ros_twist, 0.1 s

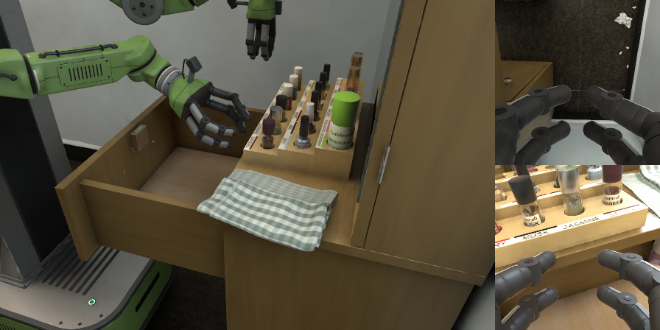R 501 19 181, 90 -19 -39, -25 -96 -11, 35, tips 19 -26 146, 18 26 147, -18 26 147, -18 -26 146. L 451 372 211, 0 0 -100, -1 100 0, 12, tips 18 14 147, 18 -14 146, -18 -14 146, -18 14 147. Base. Camera 725 -613 564, -24 78 -57, 95 30 1

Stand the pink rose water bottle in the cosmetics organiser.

right_twist: {linear: {x: -0.011, y: -0.186, z: -0.130}, angular: {x: -0.05, y: 0.39, z: -0.82}}
right_gripper: {position: 0.036}
right_thumb: {thumb_x: 0.000, thumb_y: 0.000, thumb_z: 0.000}
right_index: {index_x: 0.000, index_y: 0.000, index_z: 0.000}
right_middle: {middle_x: 0.000, middle_y: 0.000, middle_z: 0.000}
right_ring: {ring_x: 0.000, ring_y: 0.000, ring_z: 0.000}
left_twist: {linear: {x: 0.000, y: 0.000, z: 0.000}, angular: {x: 0.00, y: 0.00, z: 0.00}}
left_gripper: {position: 0.011}
left_thumb: {thumb_x: 0.000, thumb_y: 0.000, thumb_z: 0.000}
left_index: {index_x: 0.000, index_y: 0.000, index_z: 0.000}
left_middle: {middle_x: 0.000, middle_y: 0.000, middle_z: 0.000}
left_ring: {ring_x: 0.000, ring_y: 0.000, ring_z: 0.000}
cmd_vel: {linear: {x: 0.000, y: 0.000}, angular: {z: 0.00}}
